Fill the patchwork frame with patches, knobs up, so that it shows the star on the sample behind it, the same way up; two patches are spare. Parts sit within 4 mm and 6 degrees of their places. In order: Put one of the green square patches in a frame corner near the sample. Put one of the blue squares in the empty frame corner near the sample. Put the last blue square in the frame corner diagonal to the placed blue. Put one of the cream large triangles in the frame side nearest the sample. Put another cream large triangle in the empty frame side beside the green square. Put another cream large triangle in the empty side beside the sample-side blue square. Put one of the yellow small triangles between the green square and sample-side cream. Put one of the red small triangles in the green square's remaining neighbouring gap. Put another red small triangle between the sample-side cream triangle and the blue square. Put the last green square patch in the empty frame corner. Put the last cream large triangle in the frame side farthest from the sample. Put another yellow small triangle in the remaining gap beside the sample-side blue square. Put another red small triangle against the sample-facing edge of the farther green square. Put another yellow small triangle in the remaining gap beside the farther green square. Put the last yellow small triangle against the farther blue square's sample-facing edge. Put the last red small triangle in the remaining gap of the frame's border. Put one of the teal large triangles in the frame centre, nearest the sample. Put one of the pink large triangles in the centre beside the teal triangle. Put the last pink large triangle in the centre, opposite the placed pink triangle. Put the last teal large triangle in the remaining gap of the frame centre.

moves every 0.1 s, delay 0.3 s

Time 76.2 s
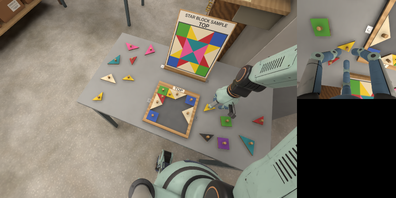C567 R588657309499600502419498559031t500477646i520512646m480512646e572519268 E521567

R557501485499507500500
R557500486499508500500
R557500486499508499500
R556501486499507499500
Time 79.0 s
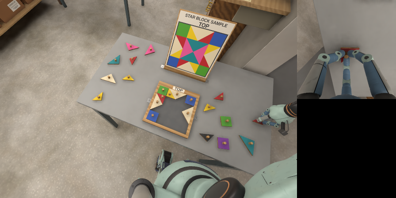C567 R651671294500600500438500579009t500487647i510506648m489507647e607538266 E521567

R468481510
R456491514
R448497516m512493493
R445500516
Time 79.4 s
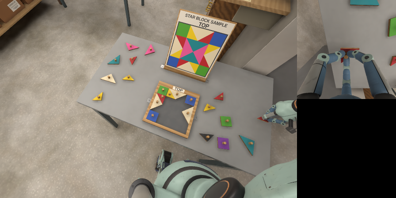C567 R647660295500600501439500579007t500487646i509505646m490506646e601530263 E521567

R444500516
R444500516
R444501516
R445500517
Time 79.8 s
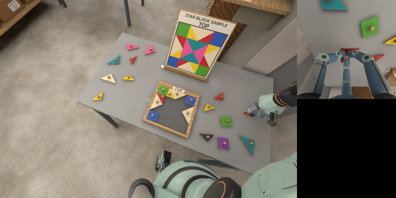C567 R626657301500600500439500579007t500487646i509505646m490506646e589524265 E521567

R445500516
R444500517
R444500516
R444500517
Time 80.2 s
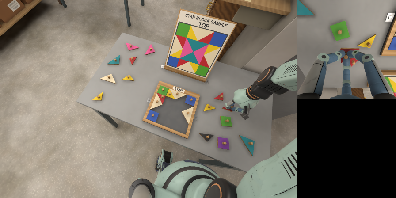C567 R602657308500600500439500579007t500487646i509505646m490506646e577521268 E521567

R445500517
R445501516
R445502516500500500500
R453505514
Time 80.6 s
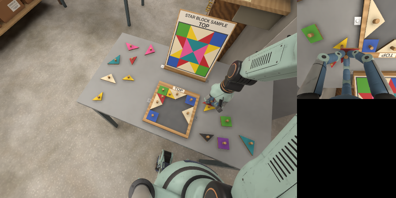C567 R577657315500600500439500579007t500487646i509505646m490506646e566520271 E521567

R461510512
R477517507
R490521504
R498517501
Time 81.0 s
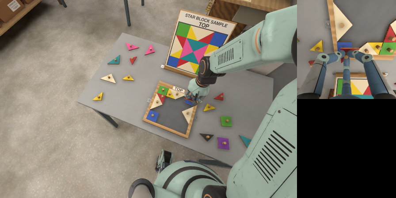C567 R554658321501600500439501579007t500487646i509505646m490506646e555522275 E521567

R500510500
R500504500
hold
hold
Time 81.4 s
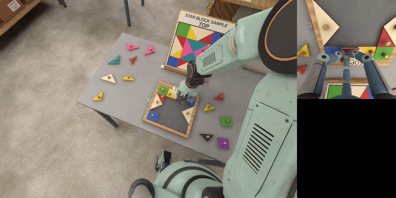C567 R548665323501600500439501579007t500487646i509505646m490506646e552527282 E521567

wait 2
R500502501500498500500
R500504501
R500505501
R500505501
